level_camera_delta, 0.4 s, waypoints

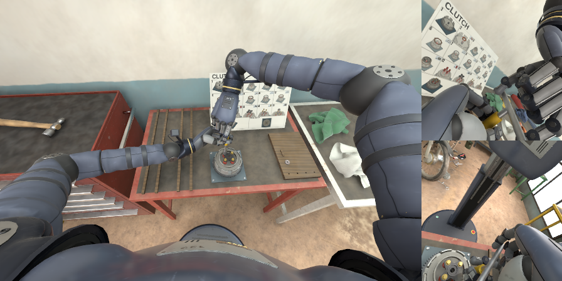R 60 428 343, 0 100 0, -33 0 -94, 47, tips 14 4 124, 15 89 124, 6 44 74, -10 41 66, -22 39 60. L 69 469 339, 96 0 -27, -27 0 -96, 4, tips 15 -38 125, 21 -57 126, 4 -57 126, -9 -30 82, -21 -39 59. Base. Camera 1472, 0 82 58, 100 0 0

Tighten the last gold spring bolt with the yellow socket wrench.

R502500499500585500500t501500499i500500500m500500500r500500500l500500500 L500500500500500500499t500500500i500501499m500500500r500500500l500500500 B500500500
